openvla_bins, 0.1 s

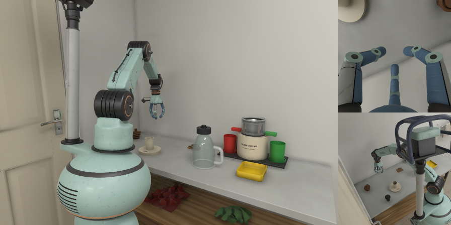R -85 27 1426, 3 98 18, 12 -18 98, 39, tips 0 -27 147, 24 14 146, -23 14 146. Base. Camera 449, -2 -99 -17

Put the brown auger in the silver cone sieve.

112 130 138 128 127 128 71 128 128 128 128 128 128 128 128 128 128 128 128
